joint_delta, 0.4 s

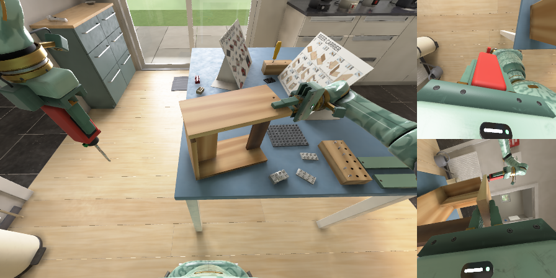R joints 71 45 -65 64 -56 110 -40, 519 -194 256, -28 96 -2, 0 2 100, 15. L joints 130 63 -102 121 149 -119 84, 401 283 307, 1 2 -100, -24 -97 -2, 42. Torso joints 297. Base. Head 0 50. Camera 160 0 548, 64 0 -77, 0 -100 0

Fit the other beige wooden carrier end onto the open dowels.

R491489499473501523471485 L502500500500502499501490 B500500500
